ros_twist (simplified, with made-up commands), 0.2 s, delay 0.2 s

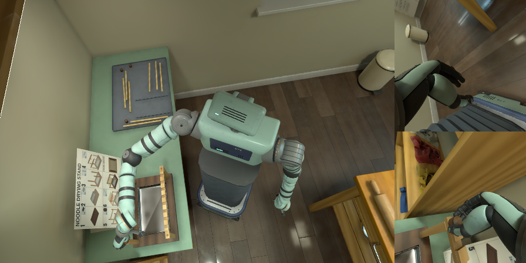R 600 -327 1045, 0 0 -100, 94 -35 0, 17, tips 13 22 105, 18 52 106, 3 51 106. L 40 354 555, 5 -40 -92, 79 -55 28, 30, tips 13 -18 104, 17 -61 105, 3 -60 105. Base. Camera 457 67 2300, -36 -21 -91, -37 93 -6

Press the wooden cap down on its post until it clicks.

right_twist: {linear: {x: 0.000, y: 0.002, z: 0.007}, angular: {x: 0.00, y: 0.00, z: 0.00}}
right_gripper: {position: 0.001}
right_thumb: {thumb_x: 0.000, thumb_y: -0.009, thumb_z: 0.004}
right_index: {index_x: -0.003, index_y: 0.004, index_z: -0.001}
right_middle: {middle_x: 0.000, middle_y: 0.000, middle_z: 0.000}
left_twist: {linear: {x: 0.000, y: 0.000, z: 0.000}, angular: {x: 0.00, y: 0.00, z: 0.00}}
left_gripper: {position: 0.030}
left_thumb: {thumb_x: 0.000, thumb_y: 0.000, thumb_z: 0.000}
left_index: {index_x: 0.000, index_y: 0.000, index_z: 0.000}
left_middle: {middle_x: 0.000, middle_y: 0.000, middle_z: 0.000}
cmd_vel: {linear: {x: 0.000, y: 0.000}, angular: {z: 0.00}}
